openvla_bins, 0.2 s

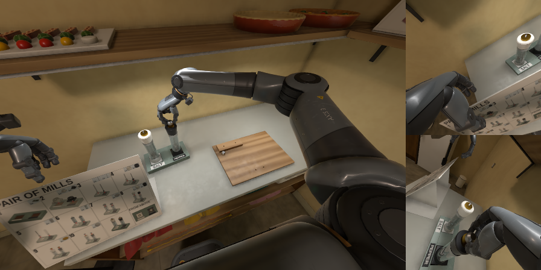R -154 -65 633, -1 67 74, -100 4 -5, 20, tips 16 28 124, 25 66 126, 6 64 125, -13 40 66. L -448 96 383, 18 86 48, 50 34 -80, 59, tips 17 -9 124, 27 -85 125, 6 -85 125, -16 -85 121. Base. Head -16 47. Camera 683, 0 -68 -73

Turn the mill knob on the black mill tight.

128 129 128 128 127 127 11 128 131 127 129 127 127 128 128 127 128 128 127 128 128 128 128 128 128 159 128 128 128 128 128 128 128 128 128 128 128 128 128 128 128 128 128
